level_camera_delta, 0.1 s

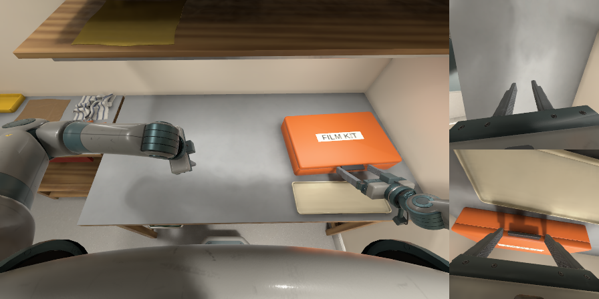R 509 660 316, -5 64 77, -100 1 -7, 115. L -123 582 326, 7 93 36, -25 -33 91, 41. Base. Head 0 58. Camera 1542, 0 85 53, 100 0 0

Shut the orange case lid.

R500487486499500500500 L500500500500500500522 B500500500 E499500
